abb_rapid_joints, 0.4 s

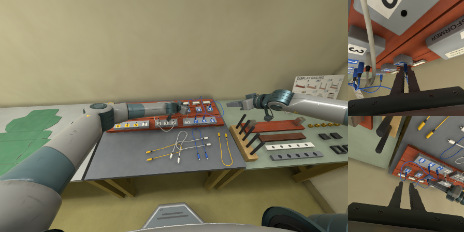R joints 93 77 -108 117 -124 33 -141, 651 -400 209, 70 26 -67, -33 94 2, 21. L joints 72 8 -100 73 -154 30 -117, 788 -157 80, 63 -54 -56, 65 76 -1, 10. Torso joints 756. Base. Camera 136 -9 681, 68 -5 -73, -8 -100 0
T_ROB_R: MoveAbsJ [93.0,77.1,-108.0,116.6,-124.1,32.9,-141.1], vmax, fine, tool0;
T_ROB_R: g_MoveTo 20.6;
T_ROB_L: MoveAbsJ [72.2,8.3,-100.3,73.1,-154.0,30.2,-117.1], vmax, fine, tool0;
T_ROB_L: g_MoveTo 10.3;
Set_torso [756.0];
Set_base [0.0,0.0,0.0];

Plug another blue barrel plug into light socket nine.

T_ROB_R: MoveAbsJ [93.1,77.2,-108.0,116.7,-124.2,32.9,-141.1], vmax, fine, tool0;
T_ROB_L: MoveAbsJ [71.9,8.4,-99.9,73.3,-154.7,30.3,-116.8], vmax, fine, tool0;
T_ROB_L: g_MoveTo 26.3;
Set_base [0.0,-0.1,0.0];
